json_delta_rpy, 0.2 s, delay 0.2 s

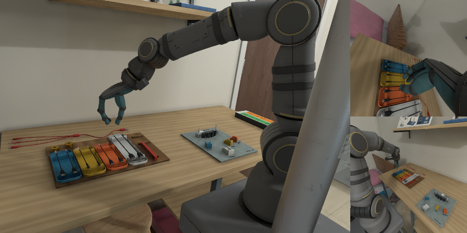R 411 271 169, 0 -1 -100, 63 78 -1, 13, tips 13 24 104, 20 49 105, 5 51 105. Base. Camera -179 476 409, 77 -54 -33, -55 -83 9

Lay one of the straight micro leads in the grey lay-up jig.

{"arm": {"position": {"x": 10.2, "y": -0.9, "z": -16.4}, "rotation": {"roll": 0.1, "pitch": 0.2, "yaw": 7.9}, "grip": 0.00, "thumb": {"thumb_x": 0.8, "thumb_y": 2.5, "thumb_z": -1.5}, "index": {"index_x": -0.8, "index_y": -2.5, "index_z": -0.7}, "middle": {"middle_x": 0.0, "middle_y": -1.6, "middle_z": -1.2}}}
